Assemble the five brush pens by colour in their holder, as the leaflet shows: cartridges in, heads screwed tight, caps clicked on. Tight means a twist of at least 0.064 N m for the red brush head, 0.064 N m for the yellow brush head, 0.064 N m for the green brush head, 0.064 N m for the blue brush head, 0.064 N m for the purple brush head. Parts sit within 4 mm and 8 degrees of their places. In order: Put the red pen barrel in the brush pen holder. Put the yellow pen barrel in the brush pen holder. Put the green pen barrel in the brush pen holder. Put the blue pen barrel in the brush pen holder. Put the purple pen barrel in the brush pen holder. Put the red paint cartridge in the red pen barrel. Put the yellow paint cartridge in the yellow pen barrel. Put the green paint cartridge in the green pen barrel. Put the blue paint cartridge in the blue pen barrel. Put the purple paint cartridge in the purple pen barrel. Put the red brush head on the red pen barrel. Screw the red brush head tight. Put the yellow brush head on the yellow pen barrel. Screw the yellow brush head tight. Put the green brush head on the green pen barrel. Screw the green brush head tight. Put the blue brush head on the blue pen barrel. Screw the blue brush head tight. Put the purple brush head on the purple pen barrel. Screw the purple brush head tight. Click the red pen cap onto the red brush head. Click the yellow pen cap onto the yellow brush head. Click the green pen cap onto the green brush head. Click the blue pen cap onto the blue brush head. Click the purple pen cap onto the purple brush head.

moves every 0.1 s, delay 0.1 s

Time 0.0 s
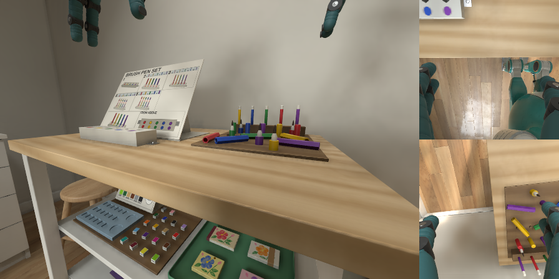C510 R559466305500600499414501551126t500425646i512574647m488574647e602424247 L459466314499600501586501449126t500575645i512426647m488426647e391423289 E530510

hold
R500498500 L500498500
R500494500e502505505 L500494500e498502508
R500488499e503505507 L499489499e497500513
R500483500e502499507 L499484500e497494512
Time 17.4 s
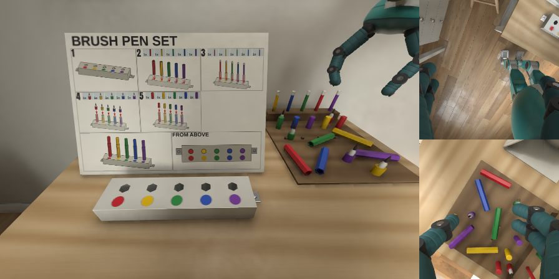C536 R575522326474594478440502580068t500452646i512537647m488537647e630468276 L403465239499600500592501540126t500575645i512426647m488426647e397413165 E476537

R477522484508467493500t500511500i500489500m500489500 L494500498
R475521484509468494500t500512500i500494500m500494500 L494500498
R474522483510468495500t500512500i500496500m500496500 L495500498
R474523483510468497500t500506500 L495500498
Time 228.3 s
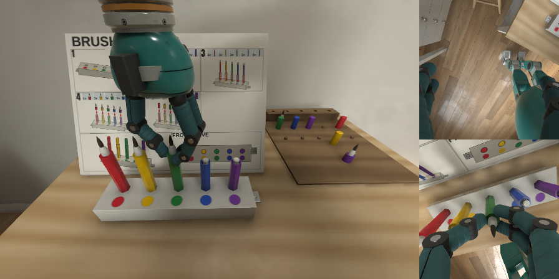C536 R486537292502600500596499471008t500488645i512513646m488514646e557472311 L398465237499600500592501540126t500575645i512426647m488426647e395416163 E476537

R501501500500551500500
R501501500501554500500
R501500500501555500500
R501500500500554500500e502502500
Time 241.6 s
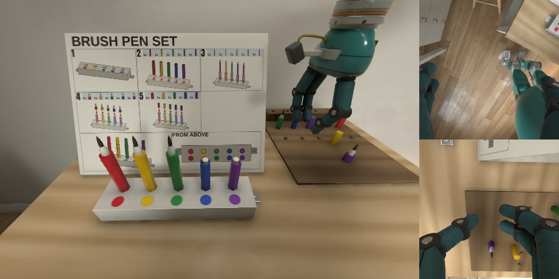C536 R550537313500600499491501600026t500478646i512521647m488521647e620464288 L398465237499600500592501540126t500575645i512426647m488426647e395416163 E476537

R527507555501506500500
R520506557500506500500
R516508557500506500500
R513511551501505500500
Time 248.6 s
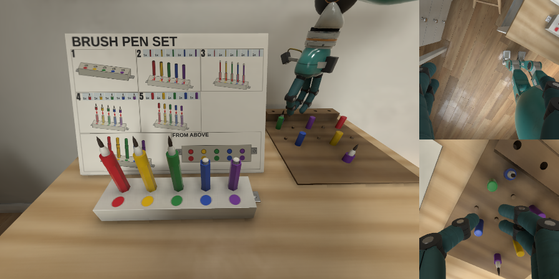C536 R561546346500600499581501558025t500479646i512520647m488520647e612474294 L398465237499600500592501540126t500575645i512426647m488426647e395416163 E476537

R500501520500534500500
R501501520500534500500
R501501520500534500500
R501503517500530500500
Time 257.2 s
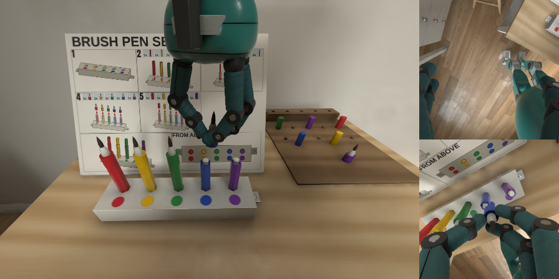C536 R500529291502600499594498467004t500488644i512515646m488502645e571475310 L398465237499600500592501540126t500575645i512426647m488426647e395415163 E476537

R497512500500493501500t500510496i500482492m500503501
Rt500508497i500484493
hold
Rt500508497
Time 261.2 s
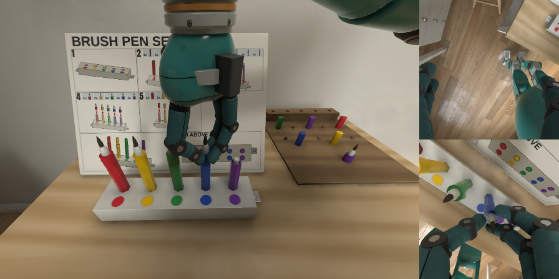C536 R499537290502600504578496563004t500488644i512515646m488503645e569492307 L398465237499600500592501540126t500575645i512426647m488426647e395416163 E476537

hold
Rt500506497i500490496
R500500500t500501500i500499500m500499500
Rt500499500i500501500m500502500
R500499500500500500500t500497500i500502500m500504500
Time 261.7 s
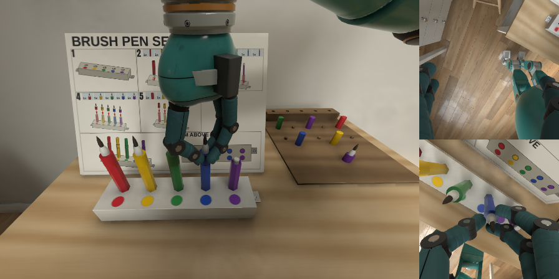C536 R499537290502600504579496562005t500487644i512516646m488502645e569492307 L398465237499600500592501540126t500575645i512426647m488426647e395416163 E476537

Rt500496500i500503500m500505500
R500498500t500495500i500504500m500512501
R500498500m500513501e500495502
R500498500499497500500t500498501i500500499m500510501e501488504
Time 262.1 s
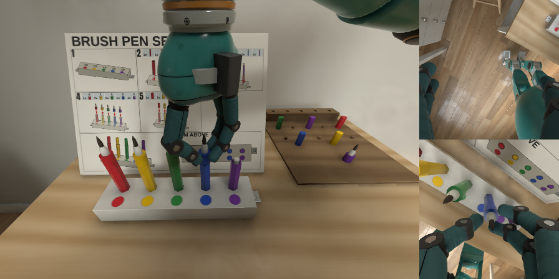C536 R499536290502600504579496562014t500483645i512520647m488508645e569492307 L398465237499600500592501540126t500575645i512426647m488426647e395416163 E476537

R499497502497483499500i500498500e503483505
R499496504495467499500
R499496503496455500500
R500497500498449500500i500499500
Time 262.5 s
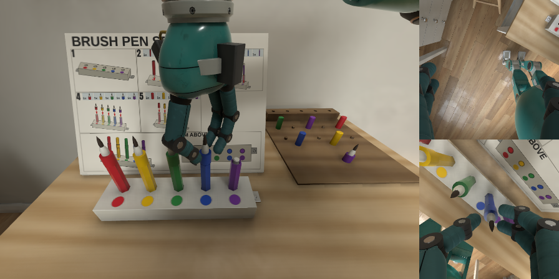C536 R499535291502600501561498579021t500481646i512520647m488518646e569486308 L398465237499600500592501540126t500575645i512426647m488426647e395416163 E476537

R501497500499447500500
R502499500499445500500
R501500500499446501500
R501500500499446501500
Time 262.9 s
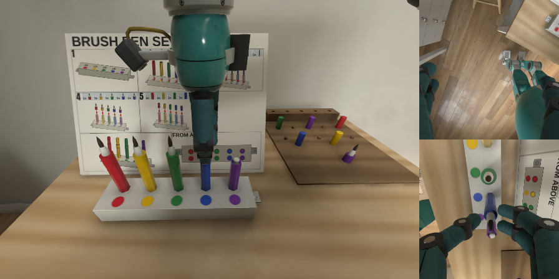C536 R499534291502600499498501600021t500481646i512519647m488518646e570483309 L398465237499600500592501540126t500575645i512426647m488426647e395416163 E476537

R501500500499445500500
R501500501500445500500
R500500501500446500500
R500500501499446500500e501491502
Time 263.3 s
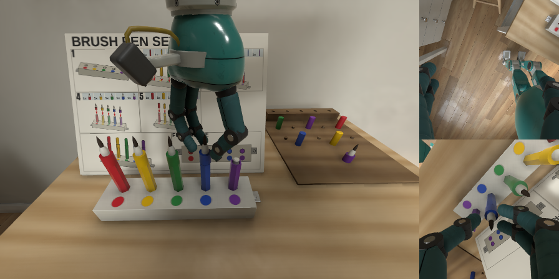C536 R499534291502600500420502560021t500481646i512519647m488518646e571481309 L397465237499600500592501540126t500575645i512426647m488426647e395416163 E476537

R500500501499445500500
R500500502499445500500
R500500501499446501500
R500500501499446501500
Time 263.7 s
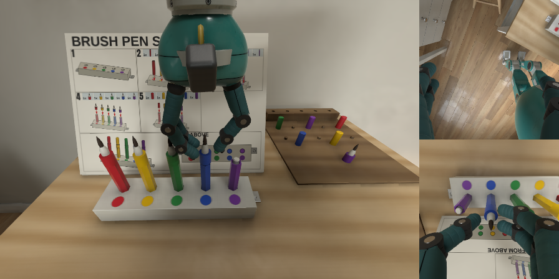C536 R499534291502600500400502493021t500481646i512519647m488518646e571477310 L398465237499600500592501540126t500575645i512426647m488426647e395416163 E476537

R499500501499446500500
R499500501500446500500
R499500500500446500500
R499500500499446500500
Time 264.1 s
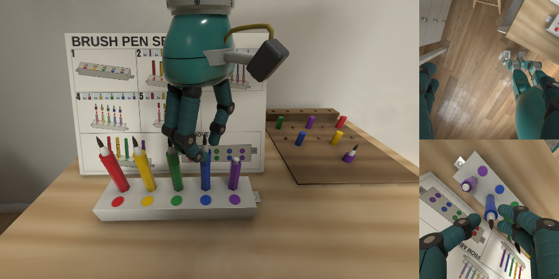C536 R499534292502600499443500418021t500481646i512519647m488518646e571476310 L397465237499600500592501540126t500575645i512426647m488426647e395416163 E476537

R499500500499446500500
R499500500499446501500
R499500500500445501500e499493501
R499501500500446500500
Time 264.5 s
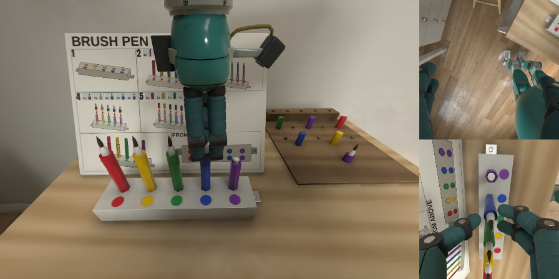C536 R499534292502600499511499401021t500481646i512519647m488518646e570474311 L398465237499600500592501540126t500575645i512426647m488426647e395416163 E476537

R499502500500446500500
R499503499499446500500
R499505499499451500500
R499506499499459500500
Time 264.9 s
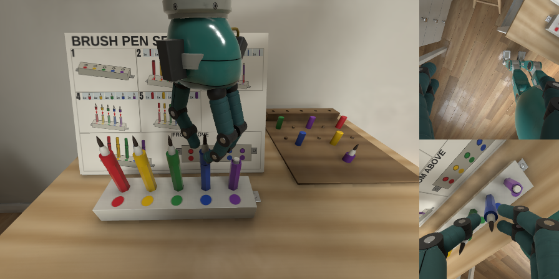C536 R498535292502600499585498447021t500481646i512519647m488518646e569472311 L398465237499600500592501540126t500575645i512426647m488426647e395416163 E476537

R500505500500475501500
hold
R501500500500499500500
hold
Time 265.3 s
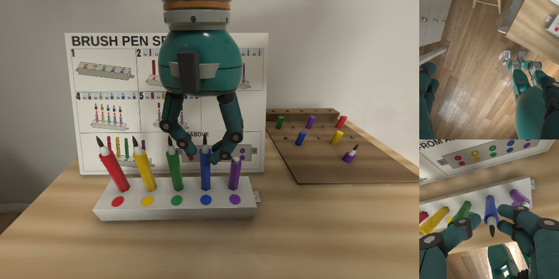C536 R498537292501600500599499483021t500481646i512519647m488518646e569473311 L398465237499600500592501540126t500575645i512426647m488426647e395416163 E476537

Rt500505500i500496500m500497500
Ri500495500m500496500
Rt500506500i500495500m500496500
Rt500506500i500495500m500496500
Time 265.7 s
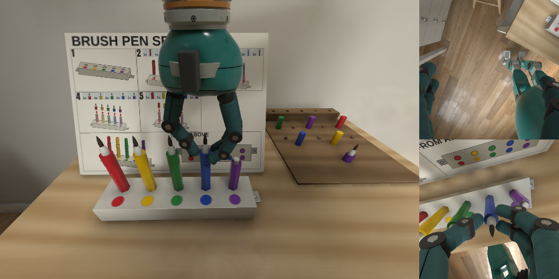C536 R498537292502600499599498483015t500484646i512516647m488516646e569473311 L398465237499600500592501540126t500575645i512426647m488426647e395416163 E476537

Rt500501500i500495500m500501500
Rt500504498i500497499m500497499
Rt500510495i500493497m500492497
Rt500513494i500492496m500491497
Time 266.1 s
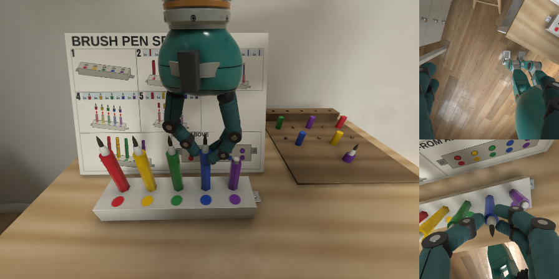C536 R498537292502600499598498483011t500486646i512513647m488515647e569473311 L398465237499600500592501540126t500575645i512426647m488426647e395416163 E476537

R500500500500503500500
R500501500500517500500i500492497m500491497
R500501500500532500500
R500501501501545500500
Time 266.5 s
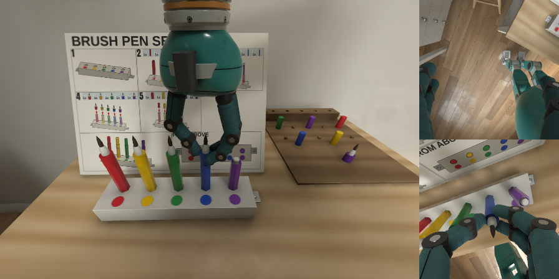C536 R498537292502600499594498466009t500488645i512513646m488514646e569473311 L398465237499600500592501540126t500575645i512426647m488426647e395416163 E476537

R501501501501551499500
R501501501500554500500t500512495i500491496m500490496e501502499
R501501501500555500500t500514494i500490496m500489496
R501501500501554500500t500515493i500489495m500488495
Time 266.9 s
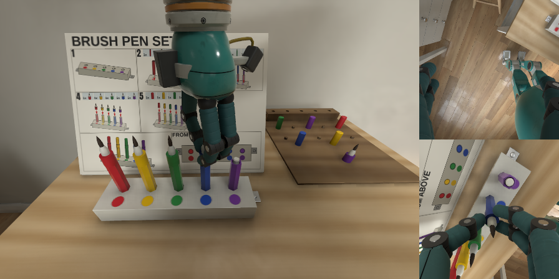C536 R499537292501600499545499411009t500487645i512513646m488514646e570475311 L398465237499600500592501540126t500575645i512426647m488426647e395416163 E476537

R501501500501554499500t500516493i500488496
R501501500501554499500
R501501500501555500500i500489496
R501501499501554500500
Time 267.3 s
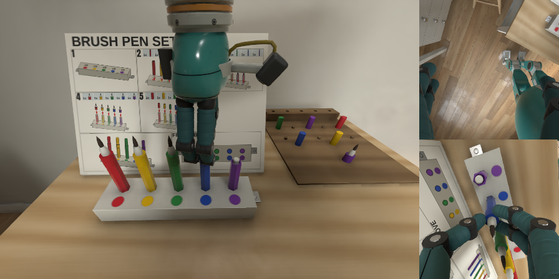C536 R499537292502600500467500406008t500488645i512512646m488513646e570477310 L397465237499600500592501540126t500575645i512426647m488426647e395416163 E476537

R501501499500554500500
R501501499500554500500
R500501499501554500500
R500501499501554499500
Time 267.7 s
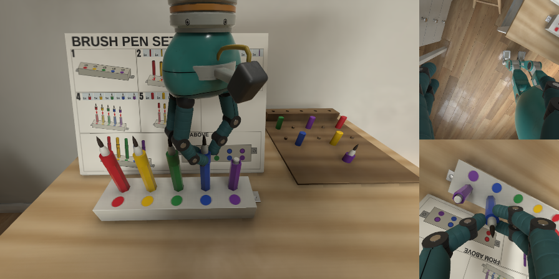C536 R499537292501600499409501458008t500488645i512512646m488513646e571480310 L398465237499600500592501540126t500575645i512426647m488426647e395416163 E476537

R500501499500555499500
R500501499500554500500e500504499
R500501499501554500500
R500501499501554499500
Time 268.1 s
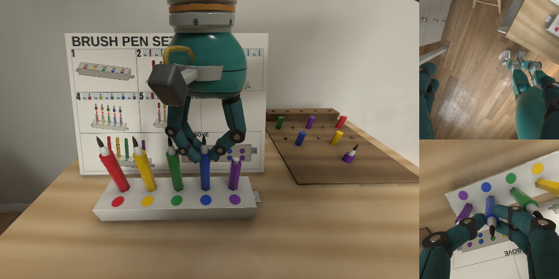C536 R499537291501600499404502527008t500488645i512512646m488513646e571483309 L398465237499600500592501540126t500575645i512426647m488426647e395416163 E476537

R499501499500555499500
R499501500501554500500
R499501500501555500500
R499501500501554500500
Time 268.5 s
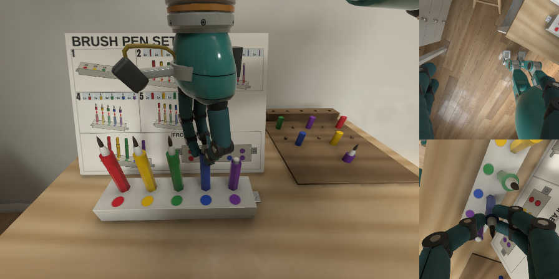C536 R499537291501600500462501592008t500488645i512512646m488513646e570486308 L398465237499600500592501540126t500575645i512426647m488426647e395416163 E476537

R499501500500555499500e498505499
R499501500500555499500e499495501
R499501501501554500500
R500501501501549500500
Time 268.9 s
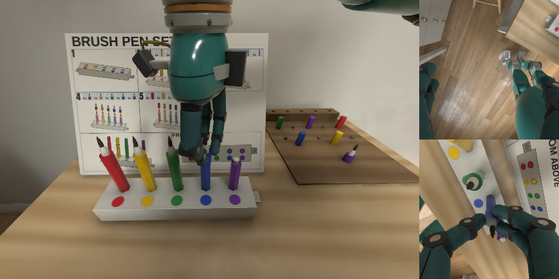C536 R498537291502600499540500592008t500488645i512512646m488513646e570487308 L397465237499600500592501540126t500575645i512426647m488426647e395416163 E476537

R500501500500541500500
R500501500500524500500
R500501500500509500500
hold
